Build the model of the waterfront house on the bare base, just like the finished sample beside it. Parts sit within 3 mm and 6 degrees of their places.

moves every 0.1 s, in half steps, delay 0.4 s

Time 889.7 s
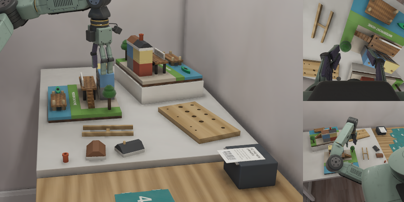C521 R454613636500600501454499589075e371572665

R504520407498566501500e560526490
R504526407498566501500
R502530408500566500500
R502534408500566500500
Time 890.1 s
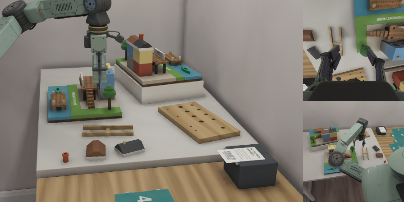C521 R455616616500600501501499600075e381575664

R504536410498566501500
R502540408498568501500
R504540410499566498500
R502540408499566498500
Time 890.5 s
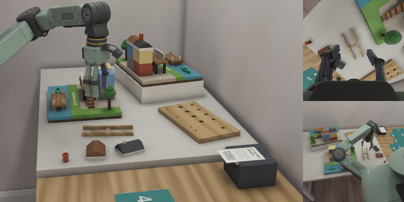C521 R456622597500600501548499588075e395580660

R502538408498564501500
R502542408498566501500
R503546418500558500500
R501546441499544498500
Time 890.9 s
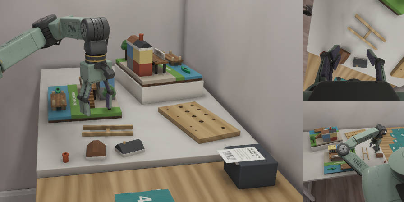C521 R457630577500600501584500555075e410585653

R501540465499526498500
R500534484497512500500
R502526496
R501512502500500500500
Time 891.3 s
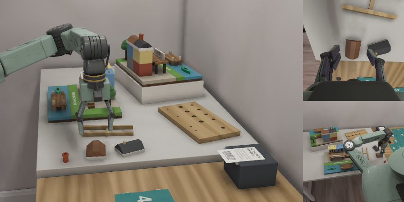C521 R457640561500600501599500516075e422591642

hold
hold
R500500500
hold
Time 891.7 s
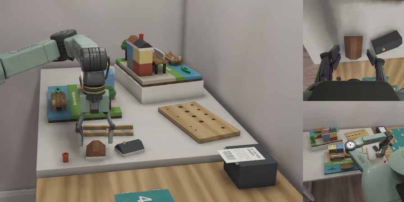C521 R457645559500600500599500510075e424594642

hold
R500508500
R498516501500498500500
R498528501
R500536500
R500532500
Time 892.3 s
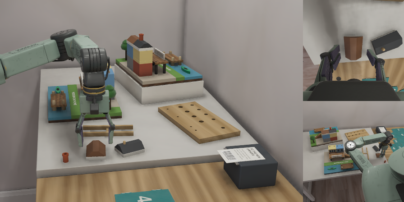C521 R458646559500600501599500510075e424594642

R500522500
hold
hold
R500500500
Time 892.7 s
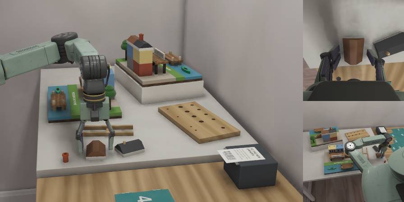C521 R457652559500600501599500511075e424597642

R500500500500500500476
hold
hold
hold
hold
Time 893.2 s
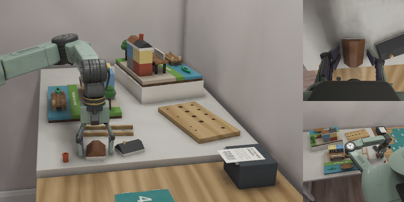C521 R457653559500600501599500511075e424597642

hold
hold
hold
R500494500500500500490
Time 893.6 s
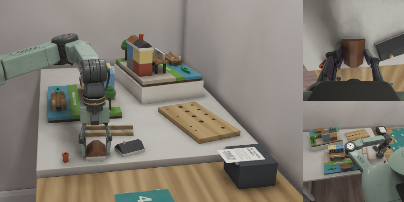C521 R457653559500600501599500511058e424597642

R500480500
R499458508e494488505
R500434521
R500424543500498500500
R499428569e447454543
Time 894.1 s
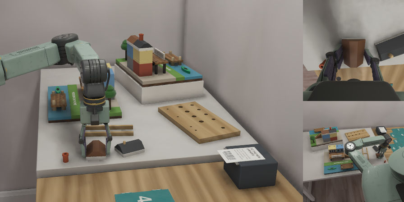C521 R457653559500600501599500511058e424596642

R499442594500498500500e427450556
R500458603500498500500e424468555
R499464609501496502500
R499468609e421480547
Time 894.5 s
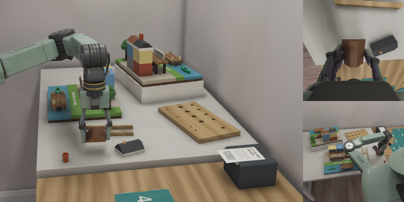C521 R457639565500600500599500512058e417590647

R499468609501496502500e418470539
R501468608e424480534
R499468609500498500500
R501468611500498500500e432482522
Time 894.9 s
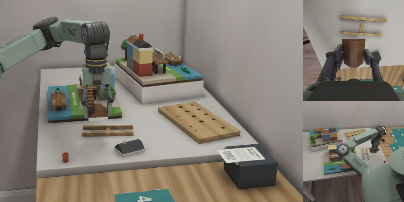C521 R457630587500600500599500514058e400585659

R501468611502496499500e432468514
R499468609503496500500e443476510
R499468609
R499468609500498500500
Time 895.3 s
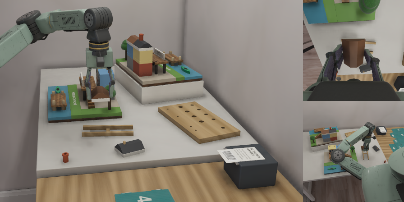C521 R456623610500600499599500515058e385581665

R499468609500496500500
R499468609
R501472608503496500500e479480497
R501480602e481470493
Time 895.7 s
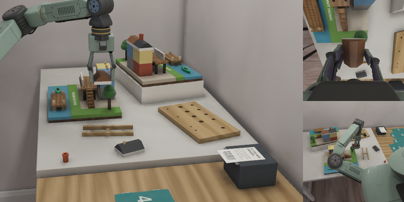C521 R456616634500600500598500517058e374579667

R499496588e486484496
R501520562502498499500e490506504
R503536534
R502536514
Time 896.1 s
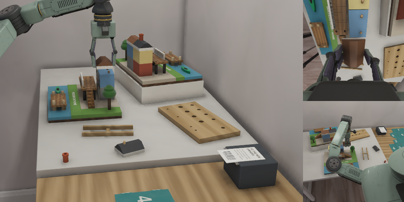C521 R455610657500600499598501520058e370576667

R500524503
R499512498
hold
hold
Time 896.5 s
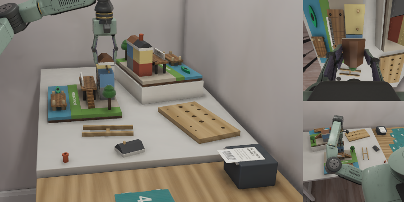C521 R455614668500600500598500521058e368578668

hold
hold
R501502502
R503506500
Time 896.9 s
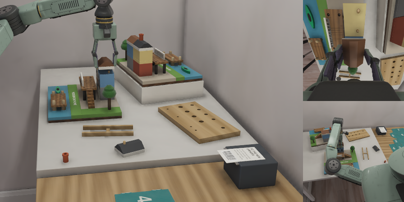C521 R455617668500600500598500521058e368579668

R503510500
R500512500
R500512500
R500512500
R500512500
R500512500
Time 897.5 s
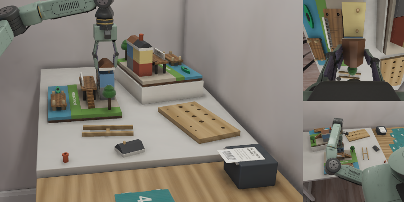C521 R455619668500600500598500521058e368580668

R500510500
R500508500
hold
hold
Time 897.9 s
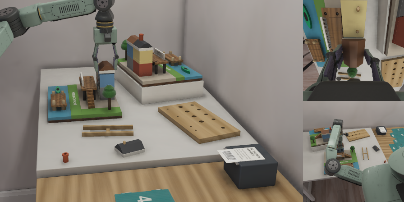C521 R455621668500600500598500521058e368581669

R500500500
hold
hold
hold
R500500500500500500512
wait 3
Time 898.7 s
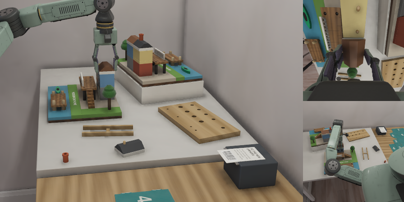C521 R455621668500600500598500521058e368581669

hold
R500492500
R500480500500500500506
R500462494500502500500
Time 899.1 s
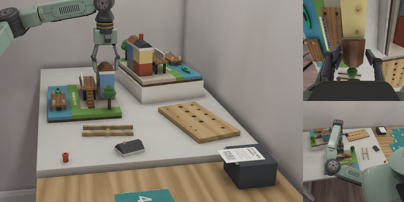C521 R455621668500600500598500521070e368581669

R504450486500504500500
R510460462500512500500
R516480433500522500500
R522502409500532500500
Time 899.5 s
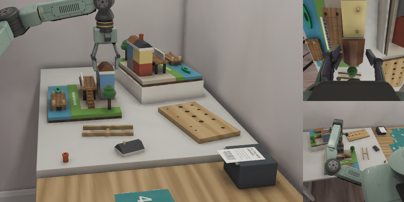C521 R455619668500600500598500521072e368579668

R524516400500534500500
R528524391500536500500
R526526393500536500500
R526528393498538501500
